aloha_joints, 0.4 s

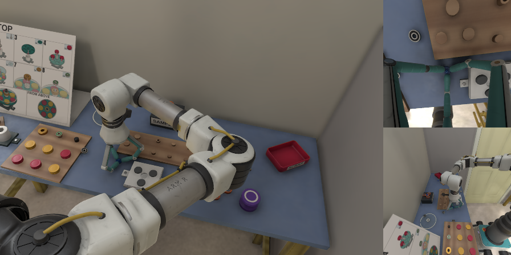R joints 84 36 -85 103 -101 90 10, 490 -62 780, 0 0 -100, -55 -84 0, 13, tips 0 -13 166, 12 7 167, -11 7 167. Torso joints 261. Base. Camera -38 -403 1573, 70 15 -70, 28 -96 8
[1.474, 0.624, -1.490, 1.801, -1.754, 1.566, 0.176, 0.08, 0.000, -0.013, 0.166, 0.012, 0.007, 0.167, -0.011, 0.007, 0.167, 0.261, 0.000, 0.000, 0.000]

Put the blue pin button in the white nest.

[1.493, 0.725, -1.457, 1.927, -1.780, 1.568, 0.366, 0.00, 0.000, -0.007, 0.164, 0.004, 0.002, 0.162, -0.003, 0.001, 0.162, 0.261, 0.000, 0.000, 0.000]
